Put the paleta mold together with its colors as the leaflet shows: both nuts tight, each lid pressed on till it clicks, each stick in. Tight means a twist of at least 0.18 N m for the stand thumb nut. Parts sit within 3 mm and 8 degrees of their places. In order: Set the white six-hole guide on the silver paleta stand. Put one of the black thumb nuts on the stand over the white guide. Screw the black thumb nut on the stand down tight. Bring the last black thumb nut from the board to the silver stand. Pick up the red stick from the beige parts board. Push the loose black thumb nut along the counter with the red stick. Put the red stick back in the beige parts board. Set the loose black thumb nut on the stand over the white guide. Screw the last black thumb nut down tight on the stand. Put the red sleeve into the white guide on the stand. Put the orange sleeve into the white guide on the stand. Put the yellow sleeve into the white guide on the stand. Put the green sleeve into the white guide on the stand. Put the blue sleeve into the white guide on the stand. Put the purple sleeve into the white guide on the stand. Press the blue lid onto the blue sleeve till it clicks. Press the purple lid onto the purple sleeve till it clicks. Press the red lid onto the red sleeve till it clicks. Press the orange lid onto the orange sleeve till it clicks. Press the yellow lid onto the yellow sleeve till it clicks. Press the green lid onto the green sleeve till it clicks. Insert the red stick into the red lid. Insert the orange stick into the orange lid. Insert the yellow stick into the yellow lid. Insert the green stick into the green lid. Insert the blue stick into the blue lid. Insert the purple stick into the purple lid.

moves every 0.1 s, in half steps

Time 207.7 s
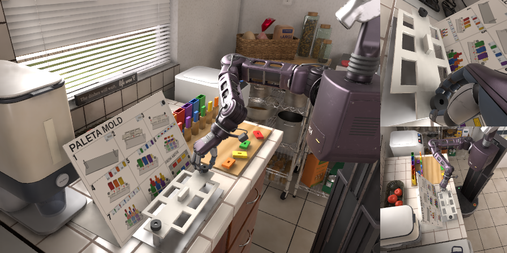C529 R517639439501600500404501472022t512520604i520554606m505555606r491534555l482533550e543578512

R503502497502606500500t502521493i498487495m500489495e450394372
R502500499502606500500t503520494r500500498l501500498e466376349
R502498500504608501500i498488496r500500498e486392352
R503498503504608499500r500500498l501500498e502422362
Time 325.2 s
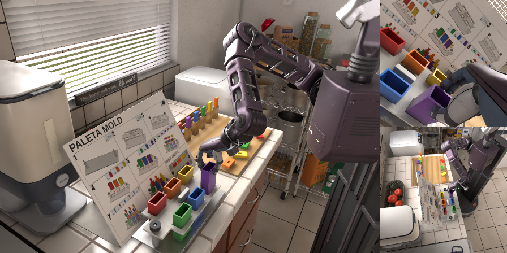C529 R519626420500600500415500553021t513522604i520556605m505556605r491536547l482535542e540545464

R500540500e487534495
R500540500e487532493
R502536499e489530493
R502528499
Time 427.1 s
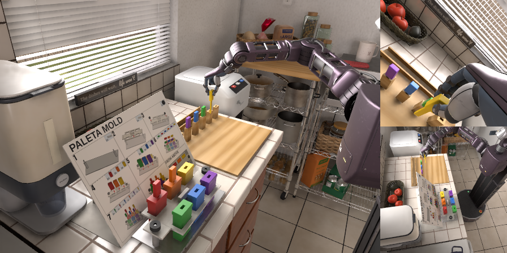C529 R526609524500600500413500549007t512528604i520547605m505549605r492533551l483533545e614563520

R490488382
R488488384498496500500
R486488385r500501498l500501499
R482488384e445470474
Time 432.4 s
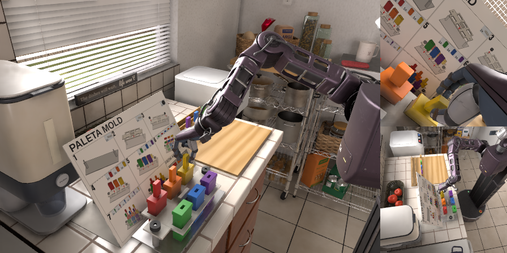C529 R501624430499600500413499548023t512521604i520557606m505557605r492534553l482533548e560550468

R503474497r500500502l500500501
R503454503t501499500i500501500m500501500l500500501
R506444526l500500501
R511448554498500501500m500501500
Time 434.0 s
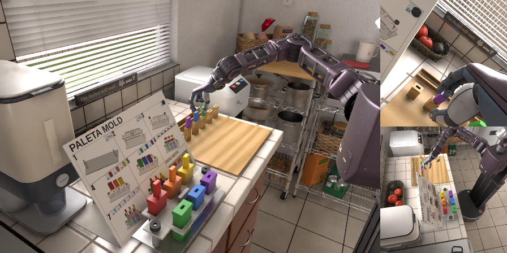C529 R513616501494599489413500549026t513520604i520558606m505558605r492534555l482532550e600559515

R521508614497500503500
R521512613497500503500e539522518
R522520611497500503500
R519530606497502503500
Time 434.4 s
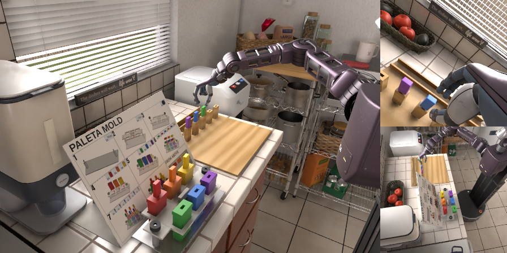C529 R518619524492599486413500549026t513520604i520558606m505558605r492534555l482532550e608564519

R515546580498502501500
R510556552
R505554522
R501542504
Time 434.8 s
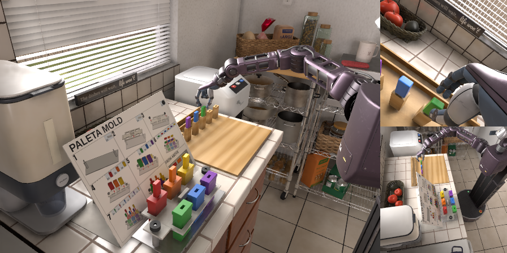C529 R520629537492598484413500550026t513520604i520558606m505558605r492534555l482532550e608570519

R501522496
R501508496
hold
hold
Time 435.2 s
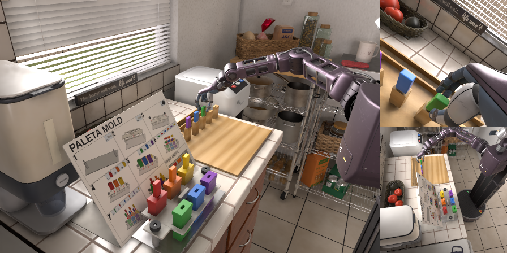C529 R520633537491598485413500550026t513520604i520558606m505558605r492534555l482532550e608572519

hold
R501498496500498500500t500505500i500494500m500495500
R501498496500496500500
R501500496500496500500t500505500i500493500m500495500
Rt500504500i500493500m500495500
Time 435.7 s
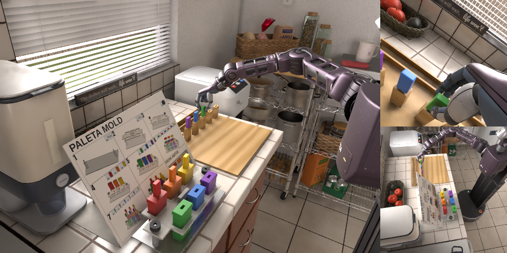C529 R520633537492598485412500548016t513524604i520552606m505554605r492534555l482532550e608572519

R500498498t500504500i500493500m500495500
R500494498t500504500i499493499m500495500
R503474497t500499500i499498499m500495500
R503448497t500502500i499496499m500499500e510478500
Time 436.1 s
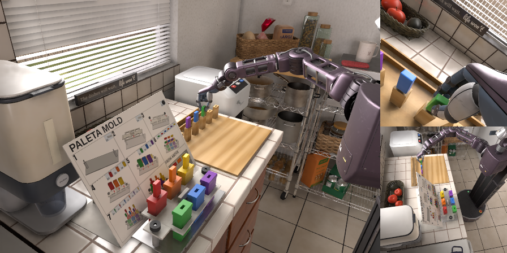C529 R520631537492598485412500548010t513526605i520547606m505548606r492534555l482532550e608571520

R501422496t501509497i499494498m500498498r500500499e511468499
R502408492t501516495i498492497m500496497r500500498l500501498
R501422471t502519493i498491496m500493496r500500497l501500498
R501446447l501500498
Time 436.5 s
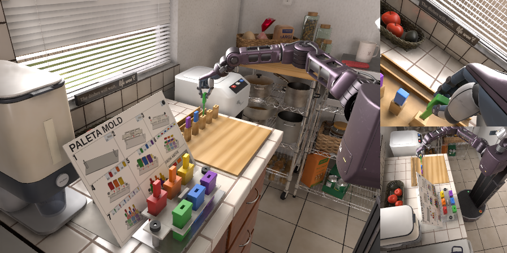C529 R520615535492598485412500548007t512527604i520546606m506548605r492534554l482533548e610565519

R500468418t503517494i498490496r500500498l501500498
R500480395r500500498l500500498
R499486380r500500498l500500498e493478494
R500488378e486474490
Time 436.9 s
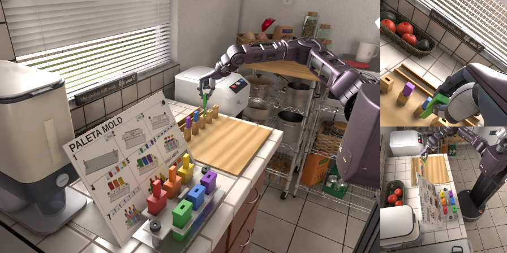C529 R520610516492599485412500548007t512528604i521546606m506548605r492534551l483533546e611561519

R500488378r500500498l500500498e478476488
R501490381e469476484
R499490382e460474480
R497490382r499501498l500501499e451472473
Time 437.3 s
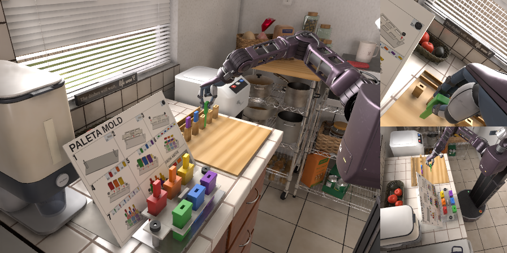C529 R519608492491599485412500548007t512528604i521546606m506548605r492533549l482533544e605556515

R495488379e441470465
R493488381500502500500e438468460
R490488382e434470452
R489488380e430472443
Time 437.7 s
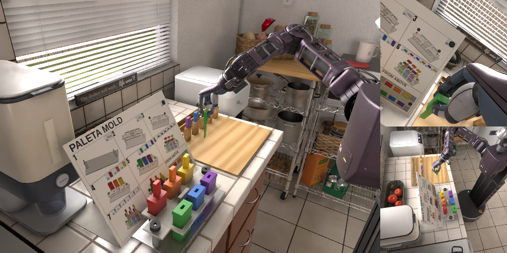C529 R518606467491599486413499549007t512528604i521546606m506548605r491534548l482534543e592549507

R486490383e432474435
R484490383e432476427
R480488384e433478421
R478490383e440470411
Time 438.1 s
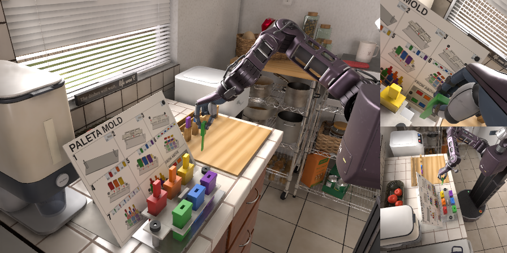C529 R514604444492599485413500549007t512528604i521546606m506548605r491534548l482534543e577544492

R475490385e449464399
R475488385e453476398
R476486383500500502500e457490401
R475488385e459500399
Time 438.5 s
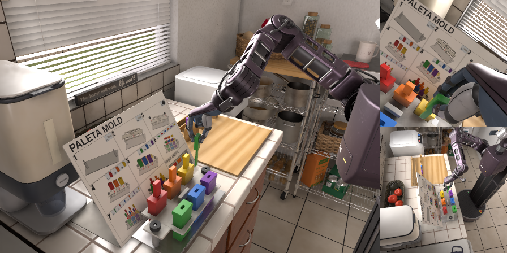C529 R508602420491599485413500549007t512528604i521546606m506548605r491534548l482534543e567539471

R473492384t504517494i498491497m498492496r500501499l500501500e464508396
R473498386e465526402
R475508393e461554416
R478518406m500493497r500501500e465562425
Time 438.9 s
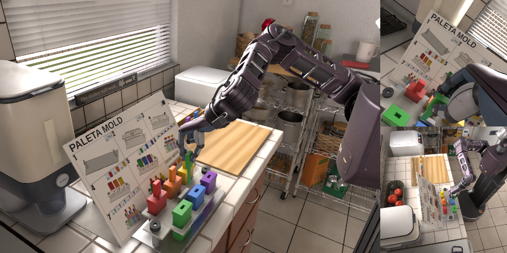C529 R503601397491599486413500549007t513528604i521547606m504548605r491535547l482535543e559544451

R487528437e478548447
R494530466
R501520488
hold
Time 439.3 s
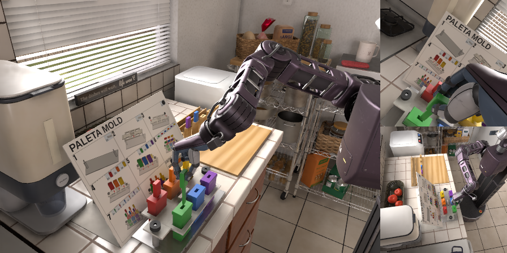C529 R500607388491599485413499549007t513528604i521547606m505548605r491536547l482535543e556552443

hold
hold
hold
R500500500500502500500
hold
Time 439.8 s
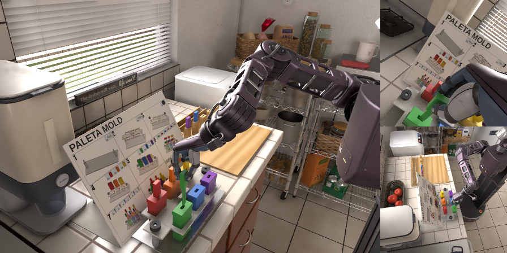C529 R500607388491598485413499550007t513528604i521547606m505548605r491536547l482535543e556552443

R500498500500506502500
R500498500499510504500
R500500500499508504500
R500502500
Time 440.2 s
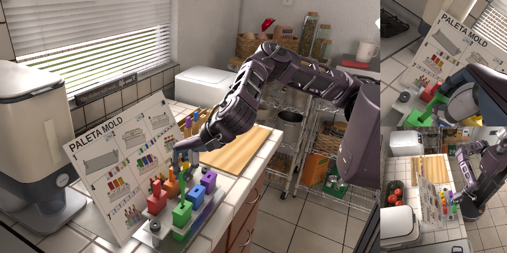C529 R500607389488598485416498554007t513528604i521547606m505548605r491536547l482535543e556552442

R500504500
R502506500
R502508499
R502510499e495514503
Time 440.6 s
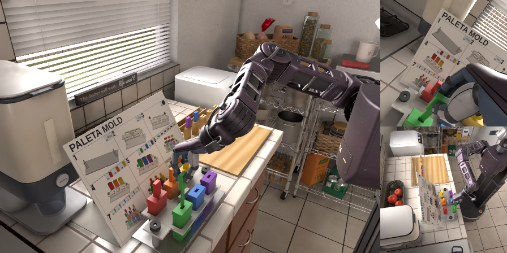C529 R500608389488598485416498554007t513528604i521547606m505548605r491536547l482535543e555553442

R502512499e493520504
R502514500t502517494i497490496e493520504
Re497512503
hold
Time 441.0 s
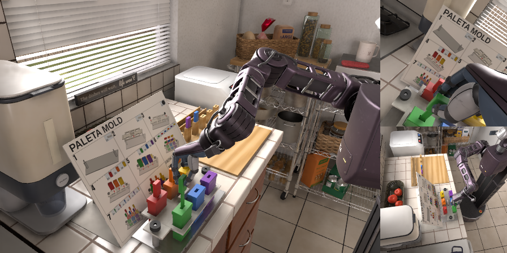C529 R500611389488598485416498554007t513528604i521546606m505548605r491536547l482535543e554556443

hold
hold
R500500498
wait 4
R504500501
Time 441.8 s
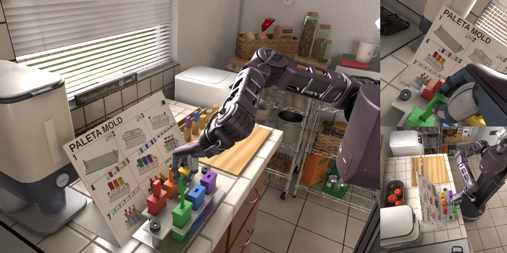C529 R500611389488598485416498554007t513528604i521546606m505548605r491536547l482535543e554556443

hold
hold
hold
R502514499
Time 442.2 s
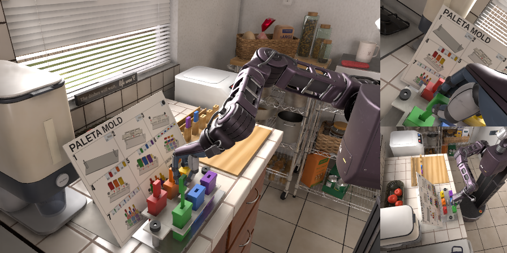C529 R500611389488598485416498554007t513528604i521546606m505548605r491536547l482535543e554556443

R502532499
R502544499e491534502
R500548500e489546503
R500542500
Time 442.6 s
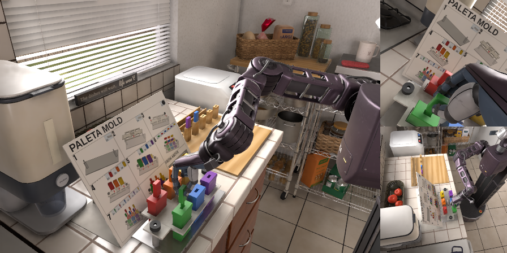C529 R500620389488598485416498554007t513528604i521546606m505548605r491536547l482535543e553563444

R502532499
R502520499
R502512499t501513496i498492497m500495498
Rt500504499i499497499m500498499
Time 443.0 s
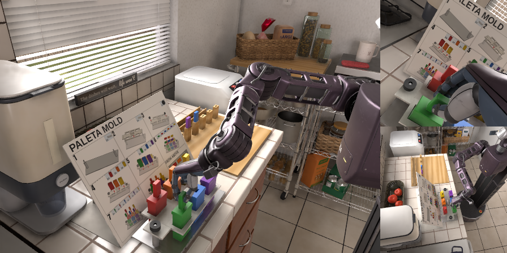C529 R500624389488598485416498554007t513527604i521546606m505548605r491536547l482535543e552566444

R502498500t500499500i500501500m500501500
Rt500497500i500503500m500503500
Rt500496500i500505500m500505500
Rt500493500i500512499m500508500r500500501l500500501
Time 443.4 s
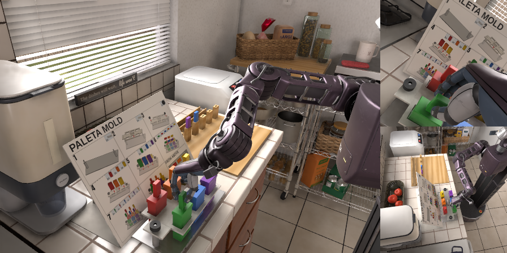C529 R500624389488598485416498554015t512523605i521551606m505552605r491536547l482535543e552566444

Rt500496500i499509499m500506500r500498505l500498504
Rt500499500i499505500r500499504l500499503
hold
Ri500499500r500500502l501499502
Rl501499503
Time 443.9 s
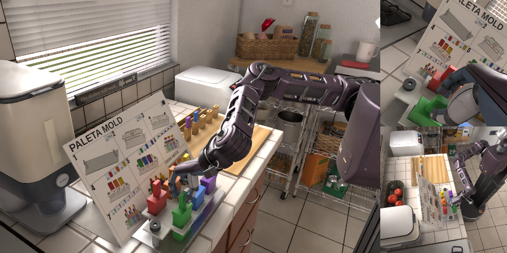C529 R500624389488598485416498554024t512521605i520558606m505557605r492535552l482533547e552566444

hold
Rr500500502
Rl500500501
R502488499
R502466499r500500501
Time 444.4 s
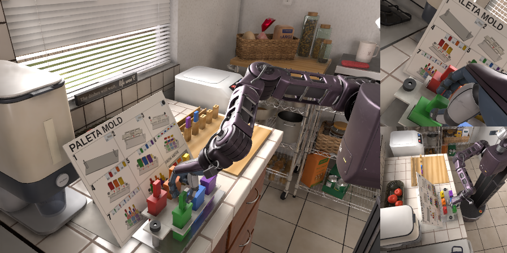C529 R500623389488598485416498554023t512521605i520557605m505557605r492534555l482532550e552566444

R501450511t500499500i500502500m500502500
R498444532e509460531
R493452562502500499500e512462552
R490470590e513470571
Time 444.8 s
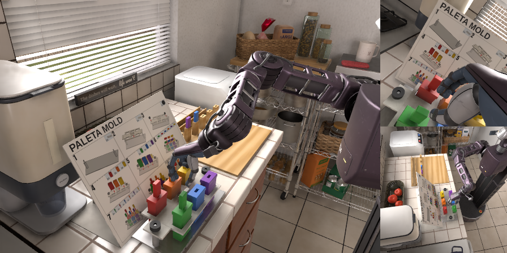C529 R499613396488598486416498554026t512520605i520559605m505559605r492534555l482533550e554559450

R488488604503500497500e517472579
R489500611505500497500e519486581
R493504612505500497500e522496584
R498506609505500497500
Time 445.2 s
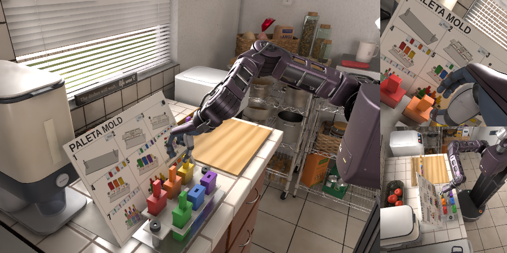C529 R497612418490599488416498554026t512520605i520559605m505559605r492534555l482533550e558556467

R501506610505500497500
R506508609503500497500
R510506610503500497500e539502576
R512506608505500497500e543498568
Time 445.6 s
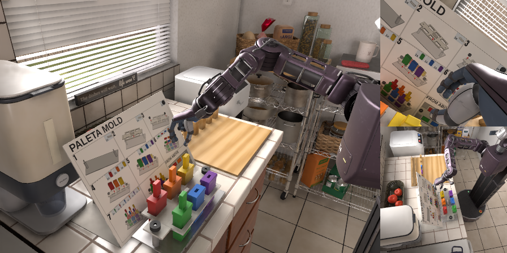C529 R498614441492599490416499553026t512520605i520559605m505559605r492534555l482533550e565557484

R514506607505500497500
R518506608505502497500
R518506608505500497500
R520506608505500497500e554506557
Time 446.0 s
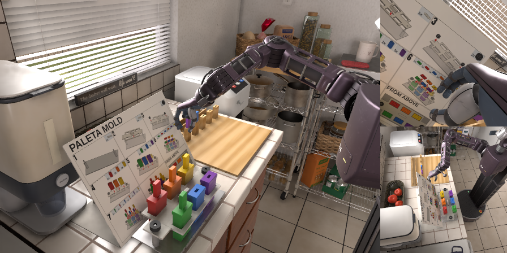C529 R501615464494600493416499554026t512520605i520559605m505559605r492534555l482533550e575558498

R521506606505500497500e553504550
R521504606505502497500e552508546
R521506606505502497500e551512542
R520506608505500497500e548514537
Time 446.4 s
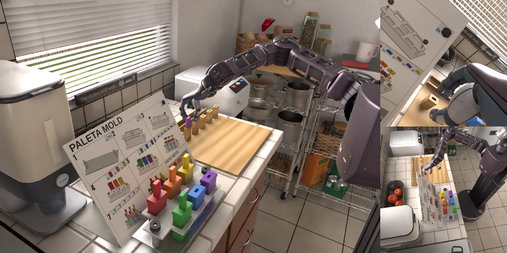C529 R505617487497600496416499554026t512520605i520559605m505559605r492534555l482533550e586560507

R520506608505500497500e546512532
R521508606503500497500
R519514604503500497500
R520524602505500497500
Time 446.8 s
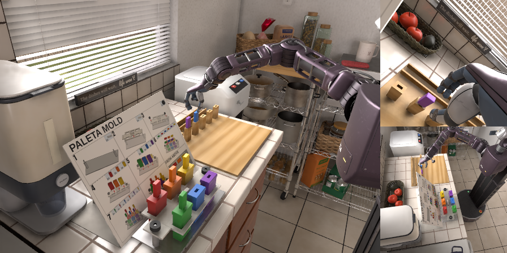C529 R509619510499600498416500554026t512520605i520559605m505559605r492534555l482533550e595563513

R515538586
R511552556
R506554526
R502544507e498512500
